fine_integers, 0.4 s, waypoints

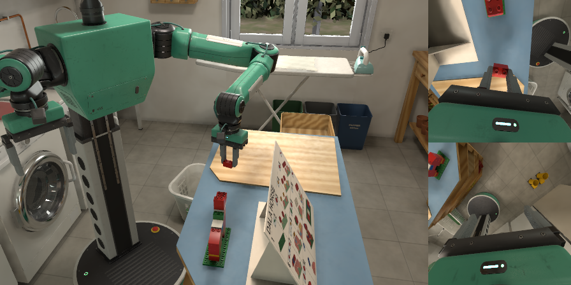R 445 -369 412, 0 0 -100, 0 -100 0, 110. L 519 159 188, -1 1 -100, -96 -28 0, 31. Base. Camera 1193 -569 840, -62 60 -50, 71 71 -2
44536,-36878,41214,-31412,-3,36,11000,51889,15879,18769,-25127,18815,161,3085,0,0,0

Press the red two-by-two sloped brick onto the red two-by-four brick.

44524,-36951,41205,-31395,-3,35,11000,57596,6530,18664,-27745,14645,53,2105,-3,9,-4
